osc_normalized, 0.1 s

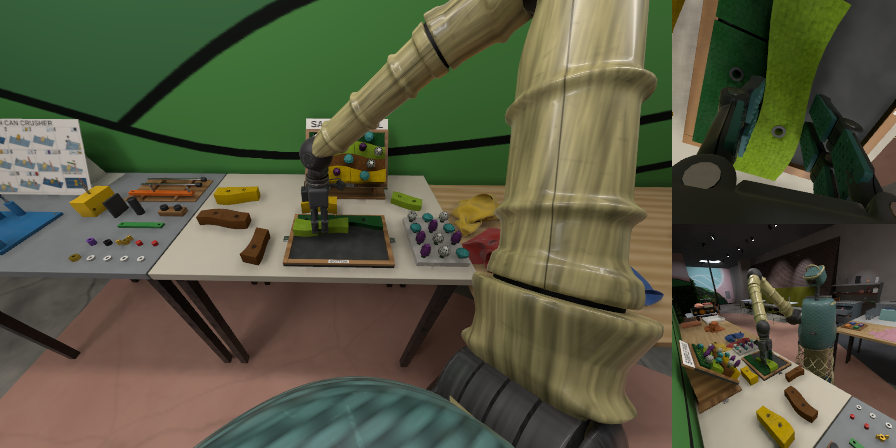R 639 -254 60, -1 1 -100, -92 39 1, 45. Base. Head -28 41. Camera 125 -40 535, 67 -35 -66, -47 -88 0

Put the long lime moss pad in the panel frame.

[-0.002, 0.000, -0.014, 0.000, 0.000, 0.000, 0.38, 0.000, 0.000, 0.000, 0.000, 0.000]
